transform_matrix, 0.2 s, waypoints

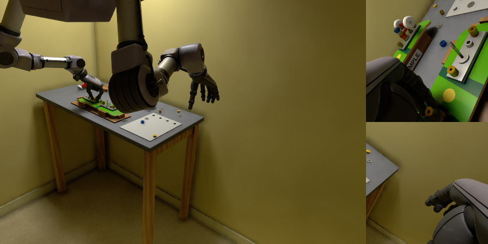R 306 -329 1006, 0 0 -100, 100 0 0, 96, tips 15 -12 123, 26 105 124, 5 106 125, -16 106 122, -40 102 103. L 315 325 843, 5 11 -99, -88 48 0, 7, tips 9 -35 123, 22 -59 125, 5 -54 124, -12 -43 55, -28 -40 51. Base. Camera -499 -775 1348, 76 48 -43, 57 -82 8
right matrix: 0.000 1.000 0.000 0.306 1.000 0.000 0.000 -0.329 0.000 0.000 -1.000 1.006; gripper: 0.096; thumb: 0.015 -0.012 0.123; index: 0.026 0.105 0.124; middle: 0.005 0.106 0.125; ring: -0.016 0.106 0.122; little: -0.040 0.102 0.103
left matrix: -0.475 -0.879 0.053 0.315 -0.872 0.478 0.107 0.325 -0.120 0.004 -0.993 0.843; gripper: 0.007; thumb: 0.009 -0.035 0.123; index: 0.022 -0.059 0.125; middle: 0.005 -0.054 0.124; ring: -0.012 -0.043 0.055; little: -0.028 -0.040 0.051
base: 0.000 0.000 0.000

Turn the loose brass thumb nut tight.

left matrix: -0.026 -1.000 0.006 0.315 -0.992 0.027 0.124 0.324 -0.124 -0.003 -0.992 0.844; gripper: 0.012; thumb: 0.010 -0.032 0.122; index: 0.022 -0.062 0.125; middle: 0.005 -0.058 0.124; little: -0.027 -0.040 0.052
